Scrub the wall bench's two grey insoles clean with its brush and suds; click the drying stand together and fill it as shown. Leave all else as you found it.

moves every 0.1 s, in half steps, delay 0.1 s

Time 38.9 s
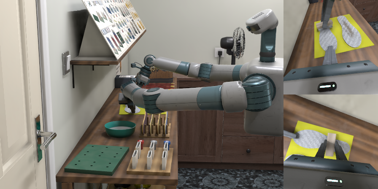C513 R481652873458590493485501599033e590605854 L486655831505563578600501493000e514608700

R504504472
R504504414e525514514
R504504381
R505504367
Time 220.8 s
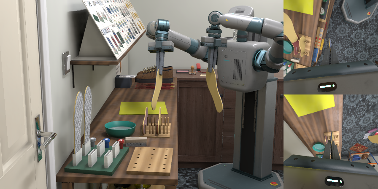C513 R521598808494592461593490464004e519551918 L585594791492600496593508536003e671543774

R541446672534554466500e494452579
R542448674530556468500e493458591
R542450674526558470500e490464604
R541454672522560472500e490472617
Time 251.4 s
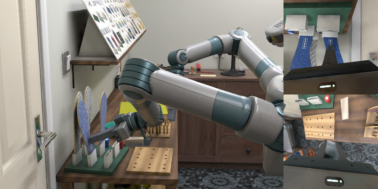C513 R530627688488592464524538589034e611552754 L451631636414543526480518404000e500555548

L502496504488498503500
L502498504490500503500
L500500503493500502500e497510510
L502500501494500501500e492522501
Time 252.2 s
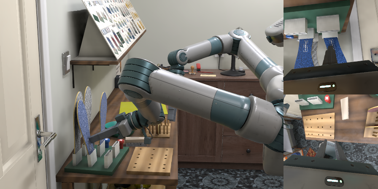C513 R530627688488592464524538589034e611552754 L451631638413544521481508402000e500556552

hold
hold
L501496496502500497540
L501494493506500492540
L503490487511500483540
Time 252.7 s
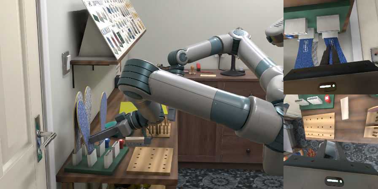C513 R530627688488592463524538589034e611552754 L451631638413545521481509402025e500556552

L502488484516500477540
L502484481518500474533
L502486481517500472500
L501488486513500477500
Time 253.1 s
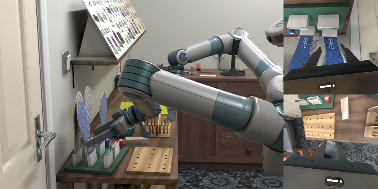C513 R530627688488592463524538589034e611552754 L451629635419553525483519403083e500555544

L500492490509500485500
L499496494
L496502499502500497500
L488508503
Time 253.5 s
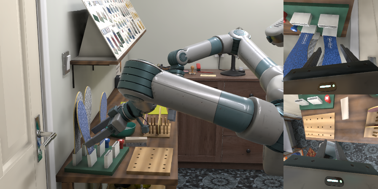C513 R530627688488592464524538589034e611552754 L451628634424559528485526405083e500554537

L481514505
L481514505
L486512505
L493506502
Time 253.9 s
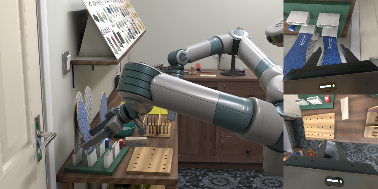C513 R530627688488592464524538589034e611552754 L448631635425559528485526405083e500556538

hold
hold
hold
L501498498500500500460
L501498498500500500460
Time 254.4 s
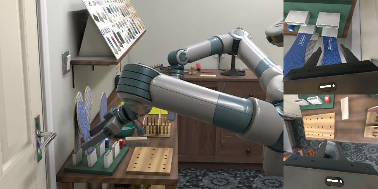C513 R530627688488592464524538589034e611552754 L447631635424559528485526405083e499557538

L501498498500500500460
L501498498500500500490
L501498498500500500490
L501498498500500500490
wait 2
L501496498
hold
L504496498498500503500
L508494499495500509500
L510494500492500514500
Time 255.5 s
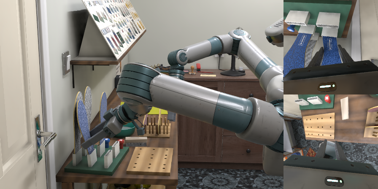C513 R530627688488592464524538589034e611552754 L447631635424559528485525404062e499557539

L513496500491500515500
L513496500491500515500
L513496500491500515500
L513496500491500515500
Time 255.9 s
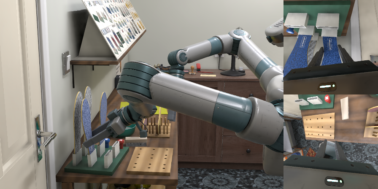C513 R530627688488592464524538589034e611552754 L449631636420554525483519403062e499556542

L513494503489500517500
L514496501491500515500
L512496501492500514500
L508498499494500511500
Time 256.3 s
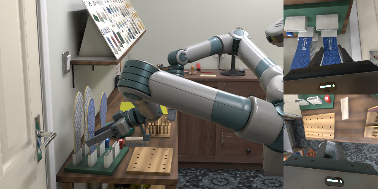C513 R530627688488592464524538589034e611552754 L451630636415548522481512402062e500556548

L506500499
hold
hold
L502500497
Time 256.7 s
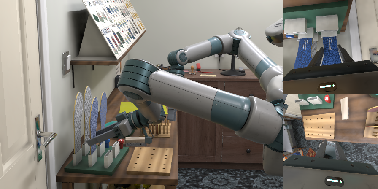C513 R530627688488592464524538589034e611552754 L452630637413544521481508402062e500556551

hold
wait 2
L501500498500500500519
L501498498
hold
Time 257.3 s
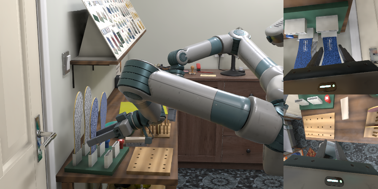C513 R530627688488592464524538589034e611552754 L452631637413544521481508402080e499557551

L504494498
L515490494
L527484491
L540474481500500497500e510472490
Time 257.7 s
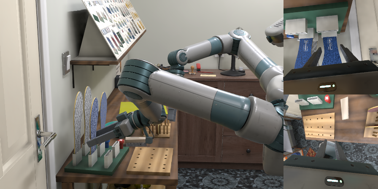C513 R530627688488592463524538589034e611552754 L453630636413544521481508402081e500556551

L550466468499500494500
L548456441497500485500
L538450413494500472500
L519444381491500460500
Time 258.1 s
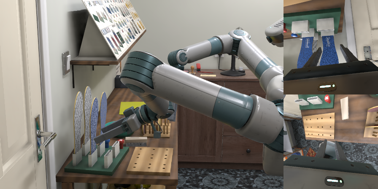C513 R530627688488592463524539589034e611552754 L461624631415548521481508402081e502550547

L508442357488500450500
L502438342487498445500
L503436340487500442500
L503436350487500445500
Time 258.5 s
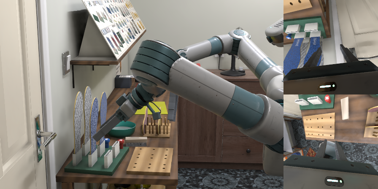C513 R530627687488592463524538589034e611552754 L462615607431571516484506402081e510540519

L505442364489500449500
L504454394491500460500e537500430
L503468424495500471500e523500457
L503482457495500484500e511500483
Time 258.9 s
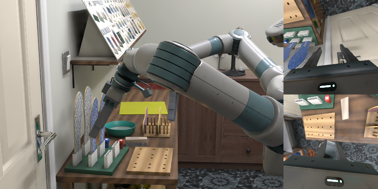C513 R530627687488592464524538589034e611552754 L463606585454588512485505401081e520539498

Le502500494
hold
hold
L501498498500500500500
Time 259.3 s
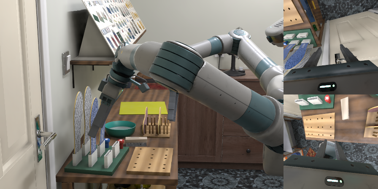C513 R530627687488592464524538589034e611552754 L463604582458590510485504401081e522538495

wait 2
R501496498 L501496498
R503488500e496492499 L501488498e498492503
R503478500e496480499 L503476500e498480503
R503464500e496466499 L503464500e496466505
R501454498e496454499 L503452500e496454505
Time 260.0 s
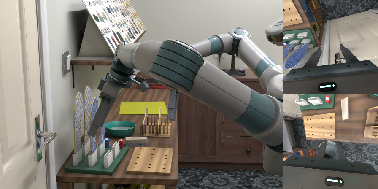C513 R530625687488592464524538589034e611550754 L463603581459590510485504401081e522537495

R501442498e496446499 L501442498e499446504
R501432498e497442498 L501432498e499442504
R503434500e498444499 L501434498e499444504
R503438500e498446499 L503438500e498448503
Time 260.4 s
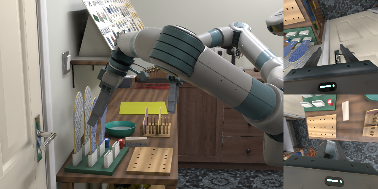C513 R530617687488592464524538589034e611542753 L463594581458590510485504401081e522529495

R503444500e496450499 L503444500e496450505
R500444500e496450499 L503446500e496450505
R501448498e496450499 L501448498e498450503
R501450498e496450499 L503450500e498450503
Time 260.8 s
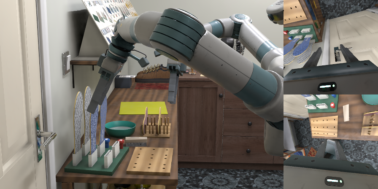C513 R530607687488592464524538589034e612533753 L463584582458590510485504401081e522519495

R503452500e496450499 L503450500e498450503
R503448500e496450499 L503448500e496450505
R503448500e496450499 L501448498e498450503
R501446498e496450499 L501446498e498450503
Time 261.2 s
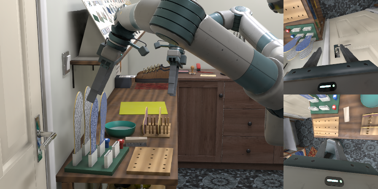C513 R530598688488592464524538589034e612524753 L463576582458590510485504401081e522511495

R501448498e496452499 L501448498e496452502
R501448498e496452499 L503448500e496452502
R503448500e496452499 L503448500e495452504
R503446500e496450499 L503446500e498450503
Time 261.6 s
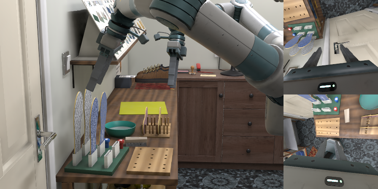C513 R530590687488592464524538589034e612515753 L463567582458590510485504401081e522502495

R503448500e496450499 L503448500e498450503
R501448498e496450499 L504448498e498450503
R501450498e496450499 L502450497e498450503
R501450498e496450499 L501450498e496452502
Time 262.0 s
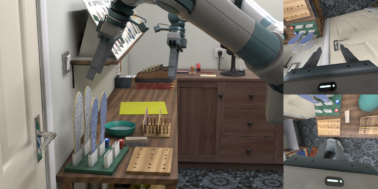C513 R530581688488592464524538589034e612507753 L463558582458590510485504401081e522494495

R503454500e494452501 L501454498e495452504
R503464500e493458499 L503464500e493458502
R503476500e493472499 L503476500e495470504
hold
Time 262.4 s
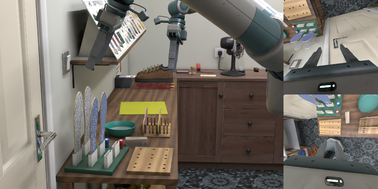C513 R530573688488592464524538589034e611499753 L463551582458590510485504401081e522485495

hold
hold
hold
B501495503
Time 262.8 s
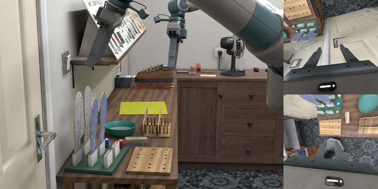C513 R530572688488592464524538589034e611497754 L463550582459590510485504401081e522483495

B502484509
B504471516
R504500508 B506459522
B508449527
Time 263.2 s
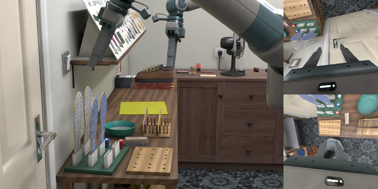C513 R528572691489593464521538590034e609497759 L464550582458590510488505401081e526483498

B509441532
B511436535
B511434537
B511434537
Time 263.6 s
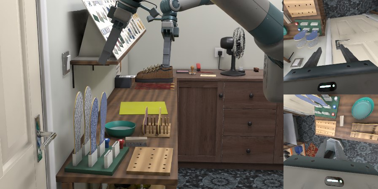C513 R524572706492592462513538591034e598497779 L471549593457590505497504400081e538483513

B511436536
B510441533
B508448529
B506458523
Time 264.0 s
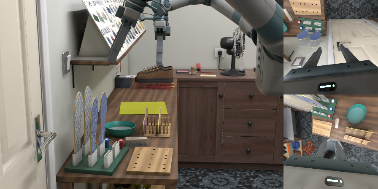C513 R517572720496592462504539592034e584497800 L475549602457590501507504400081e551483529

B505469517
B503482510
hold
hold
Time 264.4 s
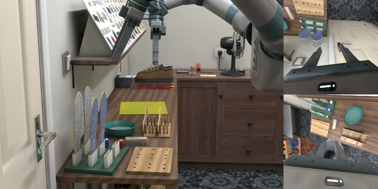C513 R514572727498592461500539592034e575497811 L477549607457590499511504401081e557484538

hold
hold
hold
hold
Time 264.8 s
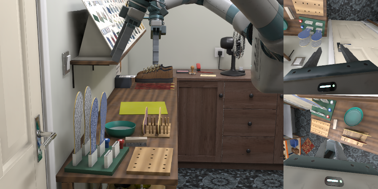C513 R514572725498592462500538592034e575497811 L477549605457590499511504401081e557483538

hold
hold
hold
R502508507496508495485
